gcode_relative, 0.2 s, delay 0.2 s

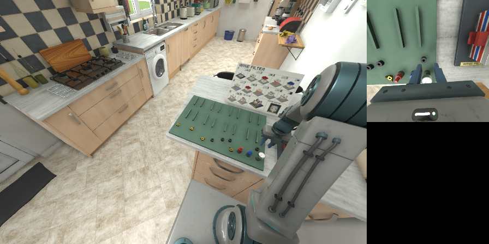R 488 -81 85, -1 0 -100, 3 -100 0, 31. Base. Camera -6 183 669, 59 27 -76, 42 -91 0

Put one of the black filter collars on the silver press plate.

G91 G1 X-0.5 Y1.1 Z-0.2
